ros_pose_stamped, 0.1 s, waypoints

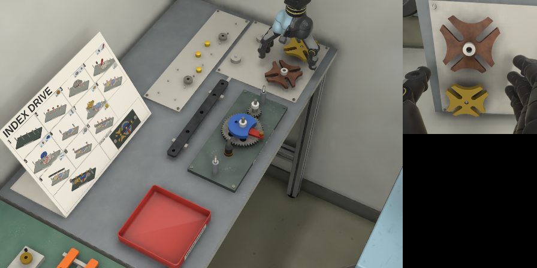R 623 -395 58, -1 -1 -100, 100 2 -1, 132, tips 0 -79 176, 30 79 178, 0 76 179, -30 79 178. Base. Camera 154 940 1371, 32 -54 -78, -86 -51 0
pose: {position: {x: 0.6228, y: -0.3948, z: 0.0576}, orientation: {x: -0.701, y: -0.714, z: 0.007, w: 0.003}}
gripper: {position: 0.1319}
thumb: {thumb_x: 0.0000, thumb_y: -0.0788, thumb_z: 0.1762}
index: {index_x: 0.0303, index_y: 0.0791, index_z: 0.1783}
middle: {middle_x: 0.0000, middle_y: 0.0764, middle_z: 0.1785}
ring: {ring_x: -0.0303, ring_y: 0.0794, ring_z: 0.1782}
base: {forward: 0.0000, left: 0.0000, turn_left: 0.000}

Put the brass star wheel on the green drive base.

pose: {position: {x: 0.6241, y: -0.4754, z: 0.0576}, orientation: {x: -0.702, y: -0.713, z: 0.003, w: 0.001}}
gripper: {position: 0.1355}
thumb: {thumb_x: 0.0000, thumb_y: -0.0811, thumb_z: 0.1761}
index: {index_x: 0.0303, index_y: 0.0781, index_z: 0.1783}
middle: {middle_x: 0.0000, middle_y: 0.0778, middle_z: 0.1784}
ring: {ring_x: -0.0303, ring_y: 0.0784, ring_z: 0.1782}
base: {forward: 0.0002, left: 0.0000, turn_left: 0.000}
